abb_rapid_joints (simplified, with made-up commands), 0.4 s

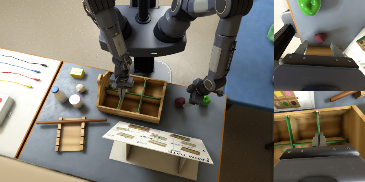R joints -34 52 -17 126 -111 17 142, 401 -95 873, 34 -6 -94, -18 -98 0, 3. L joints 4 41 -18 109 17 37 46, 406 235 883, -8 -33 -94, 97 -23 -1, 81. Torso joints 590. Base. Camera 860 35 1892, -43 -5 -90, -5 100 -3
T_ROB_R: MoveAbsJ [-34.4,51.9,-16.7,126.2,-111.0,17.4,142.3], v10, fine, tool0;
T_ROB_R: g_MoveTo 3.1;
T_ROB_L: MoveAbsJ [3.6,41.5,-18.4,108.6,16.9,37.0,45.6], v10, fine, tool0;
T_ROB_L: g_MoveTo 81.0;
Set_torso [589.7];
Set_base [0.0,0.0,0.0];

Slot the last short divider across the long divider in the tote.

T_ROB_R: MoveAbsJ [-30.1,54.2,-13.1,125.7,-116.8,20.7,146.7], v50, fine, tool0;
T_ROB_R: g_MoveTo 0.1;
Set_base [-0.3,0.0,0.0];
